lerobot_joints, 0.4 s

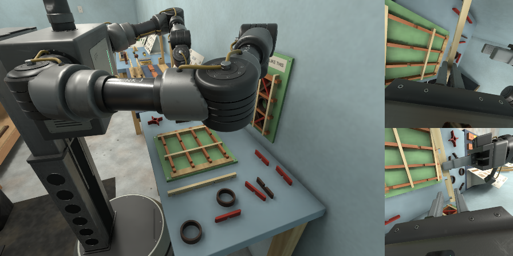R joints 92 26 -79 88 -67 33 143, 540 -35 256, -24 66 -71, -24 66 71, 26. L joints 102 30 -105 129 -35 -18 21, 468 5 205, 24 -67 -70, 24 -66 71, 9. Torso joints 718. Base. Camera 335 -702 563, 11 83 -55, 99 -16 -3
{"right_j1.pos": 92.3, "right_j2.pos": 26.0, "right_j3.pos": -79.4, "right_j4.pos": 88.1, "right_j5.pos": -67.1, "right_j6.pos": 32.6, "right_j7.pos": 142.9, "right_grip.pos": 24, "left_j1.pos": 101.8, "left_j2.pos": 30.0, "left_j3.pos": -105.4, "left_j4.pos": 128.7, "left_j5.pos": -34.7, "left_j6.pos": -18.0, "left_j7.pos": 21.4, "left_grip.pos": 8, "t1.pos": 717.9, "forward.pos": 0.0, "left.pos": 0.0, "turn_left.pos": 0.0}

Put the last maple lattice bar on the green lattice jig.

{"right_j1.pos": 94.3, "right_j2.pos": 27.9, "right_j3.pos": -83.8, "right_j4.pos": 92.2, "right_j5.pos": -65.0, "right_j6.pos": 31.3, "right_j7.pos": 132.6, "right_grip.pos": 29, "left_j1.pos": 103.8, "left_j2.pos": 26.4, "left_j3.pos": -107.9, "left_j4.pos": 128.1, "left_j5.pos": -37.2, "left_j6.pos": -17.7, "left_j7.pos": 23.9, "left_grip.pos": 0, "t1.pos": 717.8, "forward.pos": 0.1, "left.pos": 0.0, "turn_left.pos": 0.0}
